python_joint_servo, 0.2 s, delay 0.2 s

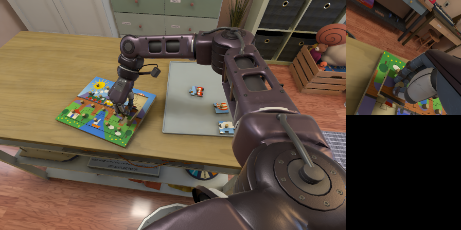R joints 82 42 -94 83 122 -70 -79, 480 -111 72, -1 1 -100, -36 93 1, 5, tips 13 30 104, 20 47 105, 6 47 105, -8 35 50, -18 34 45. Torso joints 621. Base. Head -34 55. Camera 111 -43 531, 47 -32 -82, -57 -82 0
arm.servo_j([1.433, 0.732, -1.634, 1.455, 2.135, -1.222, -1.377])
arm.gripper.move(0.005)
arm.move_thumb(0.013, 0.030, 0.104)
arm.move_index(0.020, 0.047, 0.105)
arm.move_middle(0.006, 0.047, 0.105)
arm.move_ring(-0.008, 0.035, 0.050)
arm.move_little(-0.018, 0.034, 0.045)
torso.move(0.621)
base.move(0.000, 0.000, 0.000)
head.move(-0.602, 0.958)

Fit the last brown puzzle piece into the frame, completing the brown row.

arm.servo_j([1.413, 0.653, -1.629, 1.359, 2.130, -1.270, -1.465])
arm.gripper.move(0.000)
arm.move_thumb(0.013, 0.035, 0.103)
arm.move_index(0.019, 0.044, 0.104)
arm.move_middle(0.005, 0.043, 0.104)
arm.move_little(-0.018, 0.034, 0.046)
